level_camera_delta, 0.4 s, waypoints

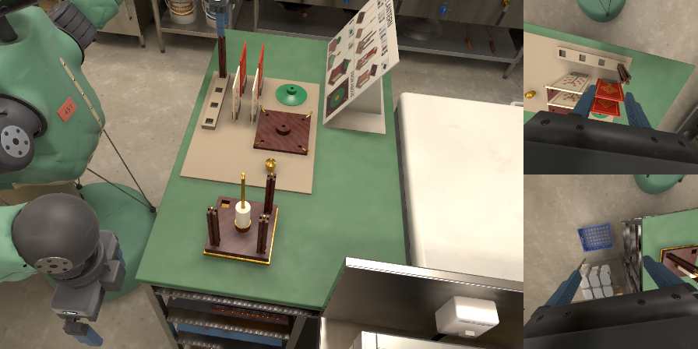R -211 620 225, 0 100 0, 7 0 100, 110. L -80 666 1032, 0 100 0, 14 0 99, 51. Base. Camera 896, 3 80 61, 100 -4 0

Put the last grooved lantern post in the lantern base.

R500500500 L491528534501500500500 B500500500
